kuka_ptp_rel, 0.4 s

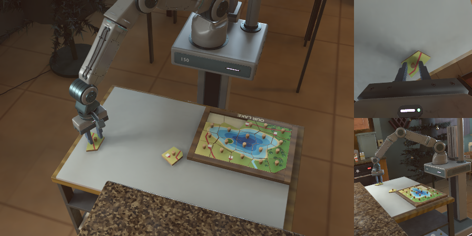R joints 27 58 3 77 -3 45 -83, 616 -262 818, 0 0 -100, 87 -50 -1, 30. Torso joints 543. Base. Camera 1380 305 1864, -66 -22 -72, -32 95 0

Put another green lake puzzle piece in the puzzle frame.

PTP_REL {A1 0.05, A2 0.11, A3 0.00, A4 -0.01, A5 -0.02, A6 -0.11, A7 -0.04}
